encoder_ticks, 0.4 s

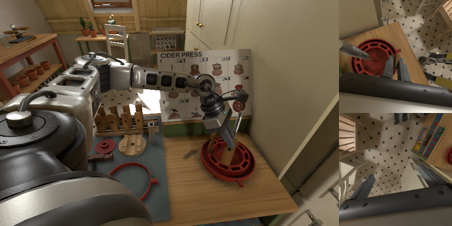R joints -16 133 37 102 -46 94 -146, 369 -283 458, 0 0 -100, 0 100 0, 110. L joints 76 66 -87 101 -75 53 -41, 472 228 186, 22 -53 -82, -93 -38 0, 11. Torso joints 460. Base. Head 52 37. Camera 95 68 568, 50 63 -60, 78 -62 0
1869,3563,2472,3210,1519,3114,387,110,2918,2803,1053,3202,1197,2652,1577,11,460,0,0,2048,2635,2465

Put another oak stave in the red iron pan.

1869,3563,2472,3210,1519,3114,387,110,2903,2801,1052,3194,1197,2635,1563,0,460,0,0,2048,2635,2465
